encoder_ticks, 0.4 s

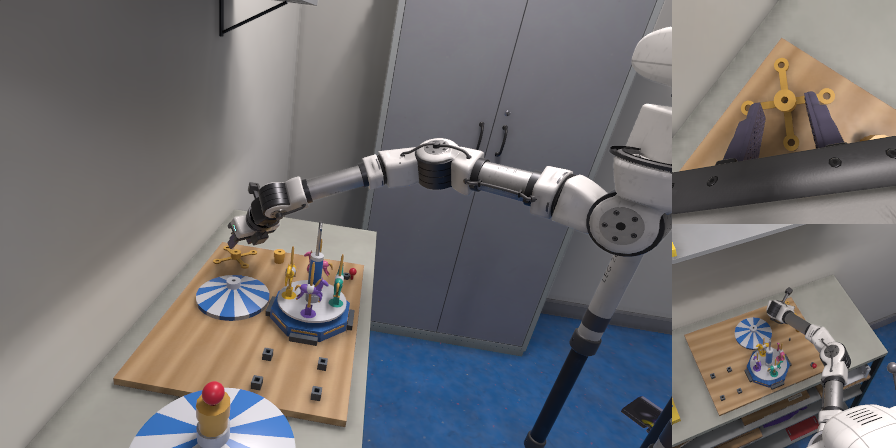R joints 40 91 -116 57 -117 53 78, 980 -254 77, 47 -43 -77, -67 -74 0, 42. Torso joints 679. Base. Camera 681 696 611, 6 -91 -42, -99 -12 12
2502,3080,731,2697,717,2647,2934,42,679,0,0,2048

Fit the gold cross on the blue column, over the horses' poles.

2472,3041,730,2613,725,2613,2890,42,679,0,0,2048
